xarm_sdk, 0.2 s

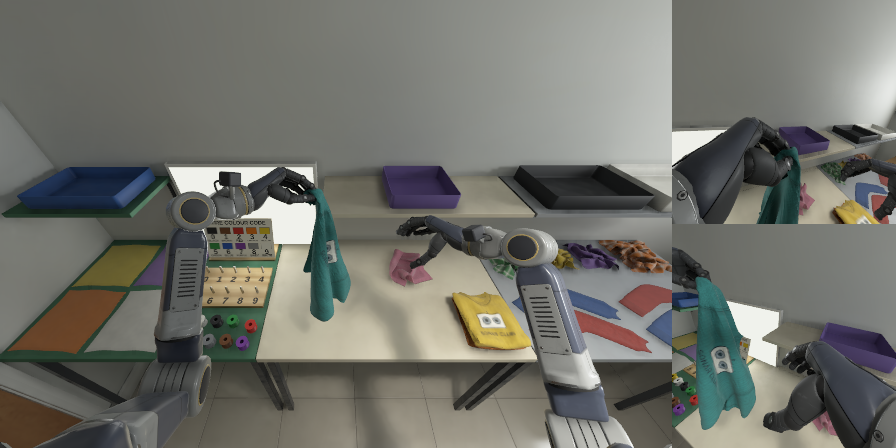R 542 -176 1234, 11 60 -79, 95 17 26, 78, tips 15 1 124, 21 93 125, 4 93 125, -13 94 122, -27 92 108. L 581 58 1353, 13 -84 -53, -92 9 -37, 0, tips 17 -47 121, 22 -61 126, 4 -59 124, -12 -54 122, -28 -57 109. Base. Head 0 40. Camera 120 0 1662, 77 0 -64, 0 -100 0
right.set_servo_cartesian([541.7, -176.4, 1233.7, 161.9, -33.8, 110.3])
right.set_gripper_position(686)
right.move_thumb(14.6, 0.5, 124.3)
right.move_index(21.1, 93.0, 125.4)
right.move_middle(3.8, 93.1, 125.3)
right.move_ring(-12.6, 93.6, 121.9)
right.move_little(-26.8, 91.9, 108.2)
left.set_servo_cartesian([580.5, 58.2, 1352.7, -144.7, -49.8, -123.8])
left.set_gripper_position(0)
left.move_thumb(17.1, -46.7, 121.3)
left.move_index(21.7, -60.8, 126.0)
left.move_middle(4.3, -58.8, 124.0)
left.move_ring(-12.4, -54.5, 121.8)
left.move_little(-27.6, -56.6, 109.2)
base.move(0.0, 0.0, 0.0)
head.move(0.1, 39.9)

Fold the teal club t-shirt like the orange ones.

right.set_servo_cartesian([541.8, -176.4, 1233.6, 161.9, -33.8, 110.3])
right.set_gripper_position(688)
right.move_thumb(14.6, 0.3, 124.1)
right.move_index(21.0, 93.2, 125.4)
right.move_middle(3.8, 93.3, 125.3)
right.move_ring(-12.5, 93.8, 121.9)
right.move_little(-27.1, 93.8, 107.6)
left.set_servo_cartesian([580.6, 58.1, 1352.8, -144.7, -49.8, -123.9])
left.move_thumb(18.4, -64.4, 112.4)
left.move_index(19.7, -43.5, 119.6)
left.move_middle(4.5, -54.2, 122.0)
left.move_ring(-12.5, -55.3, 121.8)
left.move_little(-27.6, -56.5, 109.3)
base.move(0.0, -0.1, 0.0)
